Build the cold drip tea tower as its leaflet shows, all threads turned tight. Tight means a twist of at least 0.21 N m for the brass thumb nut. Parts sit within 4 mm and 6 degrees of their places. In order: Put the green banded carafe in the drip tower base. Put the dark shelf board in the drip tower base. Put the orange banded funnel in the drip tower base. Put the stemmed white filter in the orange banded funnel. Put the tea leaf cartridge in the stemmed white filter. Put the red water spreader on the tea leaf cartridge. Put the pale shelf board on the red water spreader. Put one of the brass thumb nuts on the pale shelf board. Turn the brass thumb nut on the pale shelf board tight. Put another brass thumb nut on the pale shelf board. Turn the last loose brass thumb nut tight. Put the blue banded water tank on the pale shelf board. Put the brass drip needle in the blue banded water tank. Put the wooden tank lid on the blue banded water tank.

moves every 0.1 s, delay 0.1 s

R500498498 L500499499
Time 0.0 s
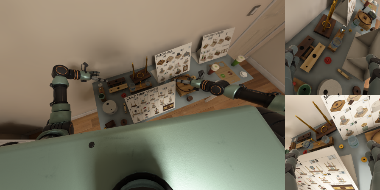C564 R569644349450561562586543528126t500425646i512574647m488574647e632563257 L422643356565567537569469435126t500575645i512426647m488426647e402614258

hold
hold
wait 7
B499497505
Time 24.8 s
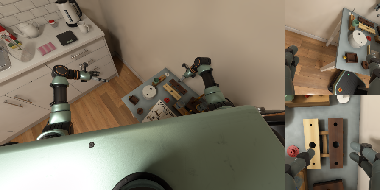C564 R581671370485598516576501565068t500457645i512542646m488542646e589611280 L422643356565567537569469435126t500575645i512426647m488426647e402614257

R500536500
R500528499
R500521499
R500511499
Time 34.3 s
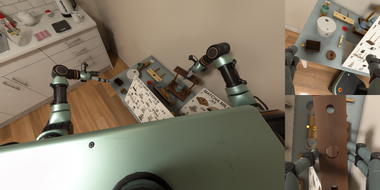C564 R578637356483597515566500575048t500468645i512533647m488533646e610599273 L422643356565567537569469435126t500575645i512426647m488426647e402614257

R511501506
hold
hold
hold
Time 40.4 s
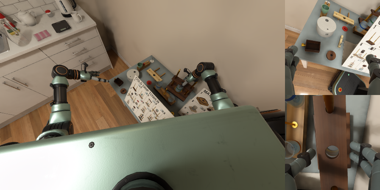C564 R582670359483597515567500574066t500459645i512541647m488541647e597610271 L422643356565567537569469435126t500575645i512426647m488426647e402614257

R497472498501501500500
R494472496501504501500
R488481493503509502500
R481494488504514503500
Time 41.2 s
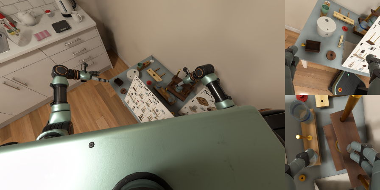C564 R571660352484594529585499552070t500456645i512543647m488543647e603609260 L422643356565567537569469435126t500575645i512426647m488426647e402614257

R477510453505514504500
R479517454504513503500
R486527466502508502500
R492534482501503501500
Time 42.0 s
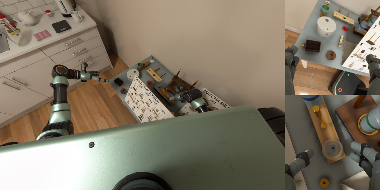C564 R560678331486591539594500534070t500456645i512543647m488543647e592615233 L422643356565567537569469435126t500575645i512426647m488426647e403614258

hold
hold
R498508500
R497517501499501500500t500504500i500497500m500497500
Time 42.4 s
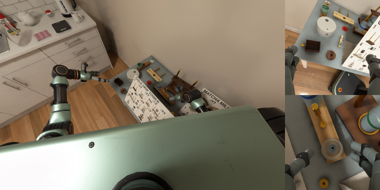C564 R561678331486591539594500534070t500456645i512543647m488543647e592615233 L422643356565567537569469435126t500575645i512426647m488426647e402614258

R498523501t500506500i500496500m500496500
R499524500t500503500i500497500m500497500
R500520499t500506500i500495500m500495500
R500515498t500499500i500499500m500499500
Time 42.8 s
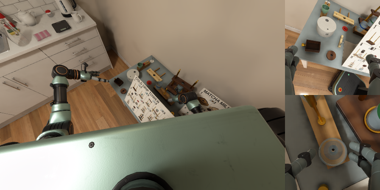C564 R560688332487592538594500533063t500460645i512540647m488539647e586618234 L422643356565567537569469435126t500575645i512426647m488426647e403614258

R501508499m500501500
R500502499
Ri500501500
hold
Rt500504500i500496500m500496500
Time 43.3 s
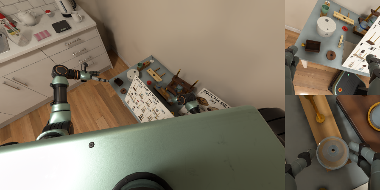C564 R560691332487592538594500533063t500459645i512539647m488539647e584619234 L422643356565567537569469435126t500575645i512426647m488426647e403614258

Rt500505500i500495500m500495500
Rt500505500i500495500m500495500
Rt500505500i500495500m500495500
Rt500505500i500495500m500495500
Rt500505500i500495500m500495500
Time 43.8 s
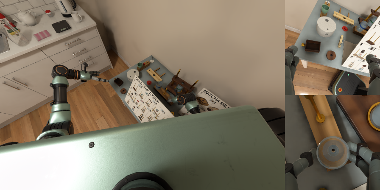C564 R560691332487592538594500533051t500466645i512533647m488534647e584619234 L422643356565567537569469435126t500575645i512426647m488426647e402614258

Rt500499500i500501500m500495500
Rt500502500i500498500m500498500
Rt500509499i500493499m500494499
Rt500515497i500488498m500490498
Rt500516496i500487497m500489497
Rt500517496i500486497m500487497
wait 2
R500490499
R500480499
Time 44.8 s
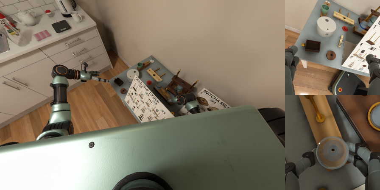C564 R560691332487592538594500533046t500468645i512532647m488530646e584619234 L422643356565567537569469435126t500575645i512426647m488426647e402614258

R500470499
R501463499
R500456500
R500450500
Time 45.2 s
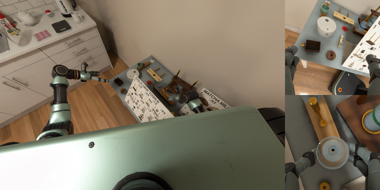C564 R560678332487592538594500533046t500468645i512532647m488530646e592616234 L422643356565567537569469435126t500575645i512426647m488426647e403614258

R501446501
R504447503500503500500
R506461508500515500500
R509477512500527500500
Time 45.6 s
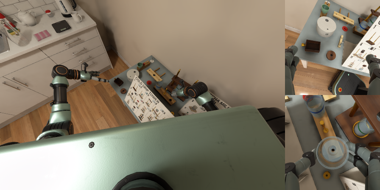C564 R561657333488592539596500530046t500468645i512532647m488530646e604609240 L422643356565567537569469435126t500575645i512426647m488426647e402614258

R510491516501534500500
R511496518501535499500
R512499519500535499500
R512499518500533499500
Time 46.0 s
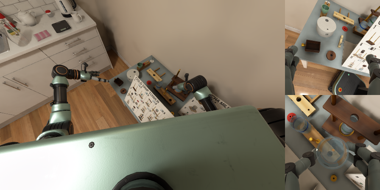C564 R565654339504591541599500489046t500468645i512532647m488530646e593616244 L422643356565567537569469435126t500575645i512426647m488426647e402614258

R512500516500531500500
R511500514501528500500
R508499511501522499500
R506499508500516499500
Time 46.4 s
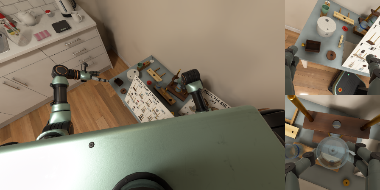C564 R571654346523591534583500444046t500468645i512532647m488530646e578623254 L422643356565567537569469435126t500575645i512426647m488426647e402614257

R503498504500509500500
hold
hold
hold
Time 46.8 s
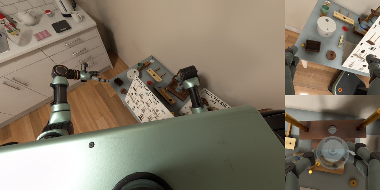C564 R572654348527591531576500435046t500468645i512532647m488530646e576623256 L422643356565567537569469435126t500575645i512426647m488426647e403614257

hold
R507501507
R514503515
R519503520
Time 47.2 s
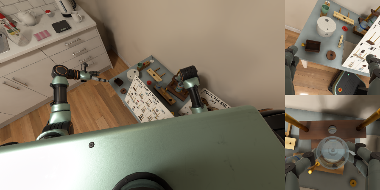C564 R573654349527591531576500435046t500468645i512532647m488530646e577623257 L422643356565567537569469435126t500575645i512426647m488426647e403614258

R519503520
R516502518
R512501513
R506499506
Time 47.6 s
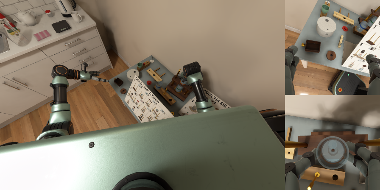C564 R580656357527591531576500435046t500468645i512532647m488530646e583620264 L422643356565567537569469435126t500575645i512426647m488426647e402614257

R502499501
hold
hold
hold
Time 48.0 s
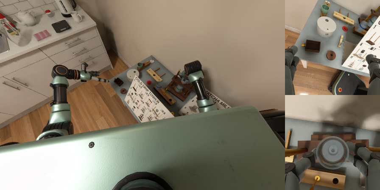C564 R581656359527591531576500435046t500468645i512532647m488530646e584619265 L422643356565567537569469435126t500575645i512426647m488426647e402614257

R500500499
R500501498
R500503498
R500503498
R500504499
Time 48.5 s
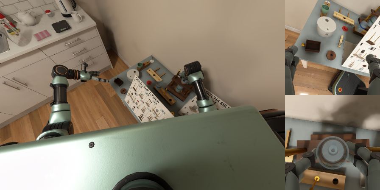C564 R581657359527591531576500435046t500468645i512532647m488530646e584619265 L422643356565567537569469435126t500575645i512426647m488426647e402614257

R500504499
R500504499
R500504499
R500504499
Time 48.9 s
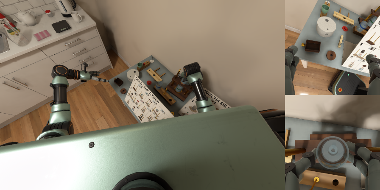C564 R581659359527591531576500435046t500468645i512532647m488530646e583620264 L422643356565567537569469435126t500575645i512426647m488426647e402614257

R500504499
R500504499
R500504499
R500504498
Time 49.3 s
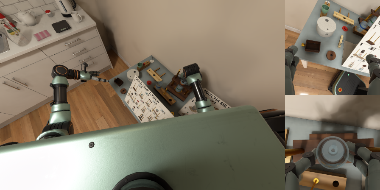C564 R581662359527591531576500435046t500468645i512532647m488530646e582620264 L422643356565567537569469435126t500575645i512426647m488426647e402614257

R500503499
R500502499
R500500499
hold
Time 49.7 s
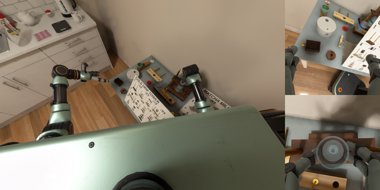C564 R581663359527591531576500435046t500468645i512532647m488530646e582620264 L422643356565567537569469435126t500575645i512426647m488426647e402614258

hold
Rt500512497i500490498m500491498
Rt500504499i500496499m500497499
Rt500499500i500501500m500501500
Rt500498500i500502500m500502500
Rt500497500i500503500m500503500
Rt500496500i500504500m500504500
Rt500494500i500505500m500506500
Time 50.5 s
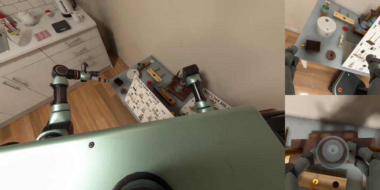C564 R581663359527591531576500435052t500465645i512534647m488533646e582620264 L422643356565567537569469435126t500575645i512426647m488426647e402614257

Rt500496500
hold
hold
hold
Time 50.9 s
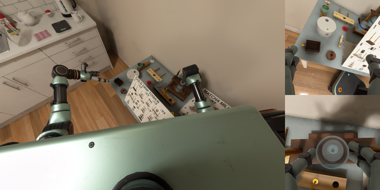C564 R581663359527591531576500435061t500461645i512538647m488538646e582620263 L422643356565567537569469435126t500575645i512426647m488426647e402614257

hold
R501491499
R501481499
R500471499
R500467499t500504500i500496500m500496500
R502463502500501500500t500512500i500488500m500488500
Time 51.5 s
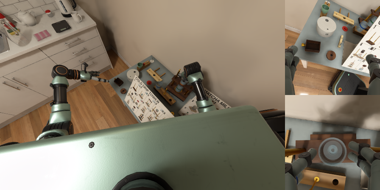C564 R581657359527591531576500435061t500461645i512538647m488538646e584619265 L422643356565567537569469435126t500575645i512426647m488426647e402614257

R505461504500501501500t500512500i500488500m500488500
R508462506500502502500t500512500i500488500m500488500
R510464508501502503500t500502500i500498500m500499500
R509470508501502503500t500506499i500495499m500495499
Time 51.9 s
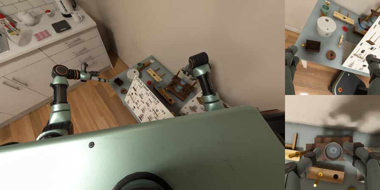C564 R583642361526591531575501434037t500473645i512527647m488527647e590615271 L422643356565567537569469435126t500575645i512426647m488426647e403614257

R507477505t500504500i500495500m500495500
R503487502500501501500m500495500
R501494500t500500501i500499500m500500501
Rt500507498i500495499m500496499
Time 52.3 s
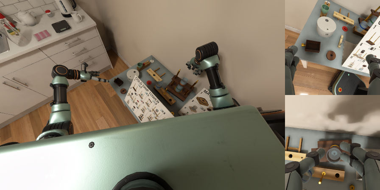C564 R586632364524592531574504432026t500478645i512521647m488521646e595610276 L422643356565567537569469435126t500575645i512426647m488426647e402614257

Rt500501500i500499500m500499500
Rt500504499i500496499m500496499
Rt500498501i500501501m500500501 B505503502
Ri500501500 B515507506
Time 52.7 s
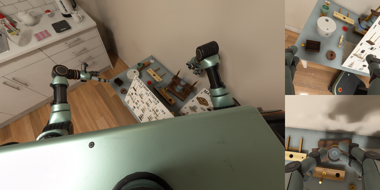C564 R586632364524592531574504432021t500481645i512519646m488519646e595610276 L422643356565567537569469435126t500575645i512426647m488426647e402614258

B526513511
B536518515
Rt500499500 B545524518
B553528521
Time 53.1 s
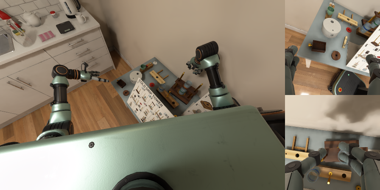C564 R585632364524592532574504432023t500480646i512520646m488520647e594610278 L421642357565567537569469435126t500575645i512426647m488426647e401614259

B556530523
B561532526
B561532526
B560531525
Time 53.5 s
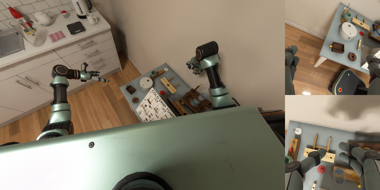C564 R586632364524592531574504432024t500479645i512520646m488520647e595610276 L422643356565567537569469435126t500575645i512426647m488426647e402614258

B558530524
B553528522
B546524519
B537519515
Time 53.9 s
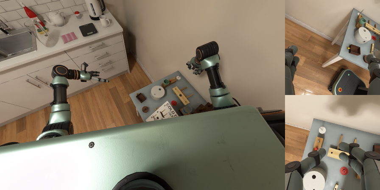C564 R586632363524592531574504432024t500479645i512520646m488520647e596610275 L422643355565567537569469435126t500575645i512426647m488426647e403614256

B528514512
B517508507
hold
hold
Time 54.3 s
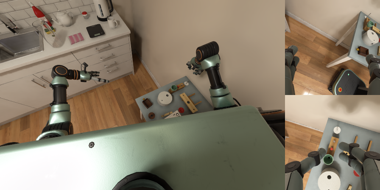C564 R586632363524592531574503432024t500479645i512520646m488520647e597610274 L422643355565567537569469435126t500575645i512426647m488426647e403614255

hold
hold
hold
hold
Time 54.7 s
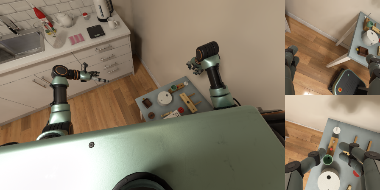C564 R586632364524592531574504432024t500479645i512520646m488520647e595610277 L422642356565567537569469435126t500575645i512426647m488426647e402614258

hold
hold
hold
R507509503501502502500
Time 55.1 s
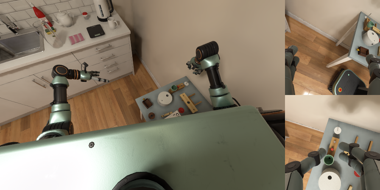C564 R586632363524592531574504432024t500479645i512520646m488520647e595610275 L422643356565567537569469435126t500575645i512426647m488426647e403614257

R512521510502504504500
R518532515502505505500
R521538518503506506500
R524543520503507507500
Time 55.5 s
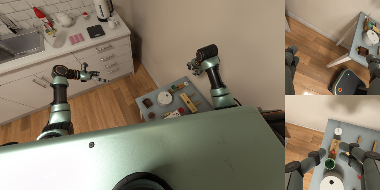C564 R591642368521593532569509429024t500479645i512520646m488520647e597609275 L422643356565567537569469435126t500575645i512426647m488426647e402614257

R523545519504507507500
R520547517504506507500
R515549513503505505500 L500499499
R510547508502503503500
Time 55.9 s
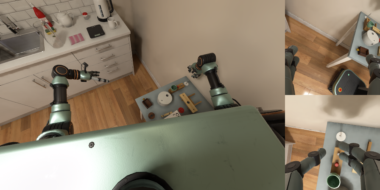C564 R599659376515593534562518423024t500479645i512520646m488520647e596609276 L422643356565567537569469435126t500575645i512426647m488426647e402614257

R504542504
R502534501
R500524500
R500512499
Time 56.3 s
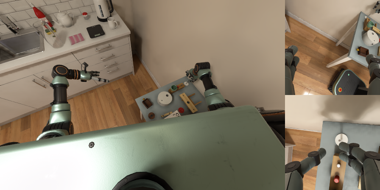C564 R602677378513593534559520422024t500479645i512520646m488520647e590612279 L422643356565567537569469435126t500575645i512426647m488426647e402614257

R500504498
hold
R500499499
hold
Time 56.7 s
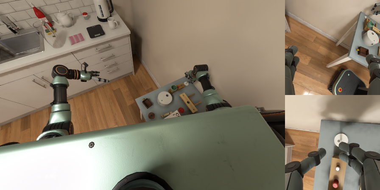C564 R602680378514593535559521422024t500479645i512520646m488520647e589612279 L422643356565567537569469435126t500575645i512426647m488426647e402614257

R501499499
R507503500500501500500
R513508501t500504500i500496500m500496499
R511516501t500504499i500498500
